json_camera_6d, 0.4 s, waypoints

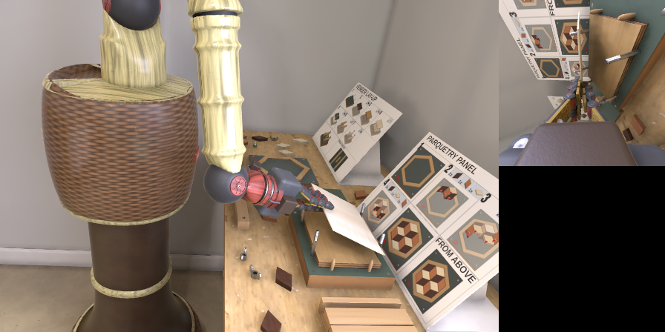R 166 86 829, 75 21 62, -51 79 34, 1. Base. Camera 556, 10 -90 -43
{"arm": {"position": [0.166, 0.086, 0.829], "rotation": [0.420, 0.575, -0.702, -0.507, 0.790, 0.344], "gripper": 0.001}, "base": [0.000, 0.000, 0.000]}

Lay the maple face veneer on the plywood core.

{"arm": {"position": [0.161, 0.102, 0.841], "rotation": [0.432, 0.560, -0.707, -0.455, 0.812, 0.365], "gripper": 0.000}, "base": [0.000, 0.000, 0.000]}
